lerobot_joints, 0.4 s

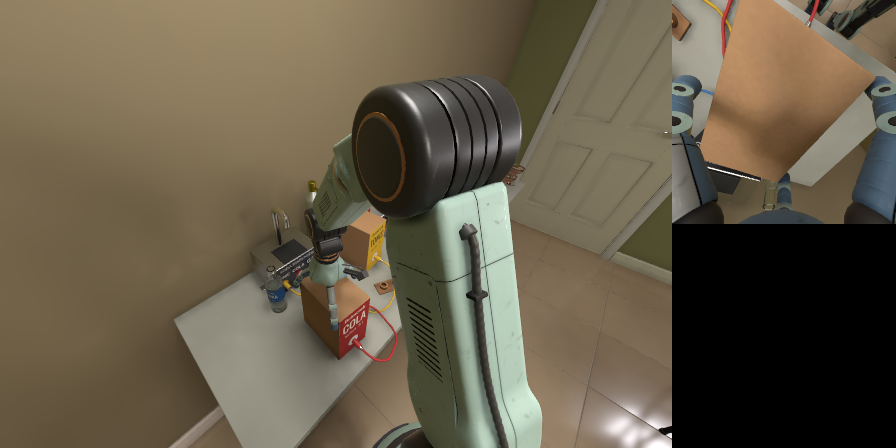R joints 13 16 120 2 38 -107, 390 -92 188, -1 0 -100, -4 100 0, 142, tips 0 -97 138, 82 47 139, -82 48 139. Torso joints 306. Base. Head -38 38. Camera 38 157 771, 62 -49 -62, -62 -79 0
{"j1.pos": 13.1, "j2.pos": 16.1, "j3.pos": 120.4, "j4.pos": 1.8, "j5.pos": 38.3, "j6.pos": -106.9, "grip.pos": 100, "thumb_x.pos": 0.0, "thumb_y.pos": -96.6, "thumb_z.pos": 137.7, "index_x.pos": 81.9, "index_y.pos": 47.3, "index_z.pos": 138.5, "middle_x.pos": -81.8, "middle_y.pos": 47.6, "middle_z.pos": 138.7, "t1.pos": 306.1, "forward.pos": 0.0, "left.pos": 0.0, "turn_left.pos": 0.0, "pan.pos": -38.1, "tilt.pos": 38.1}

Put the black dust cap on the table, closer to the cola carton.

{"j1.pos": 13.2, "j2.pos": 12.3, "j3.pos": 118.7, "j4.pos": 1.6, "j5.pos": 43.8, "j6.pos": -106.8, "grip.pos": 100, "thumb_x.pos": 0.0, "thumb_y.pos": -93.7, "thumb_z.pos": 139.1, "index_x.pos": 81.0, "index_y.pos": 47.2, "index_z.pos": 139.3, "middle_x.pos": -81.4, "middle_y.pos": 47.3, "middle_z.pos": 138.9, "t1.pos": 306.2, "forward.pos": 0.1, "left.pos": 0.1, "turn_left.pos": 0.0, "pan.pos": -38.1, "tilt.pos": 38.1}
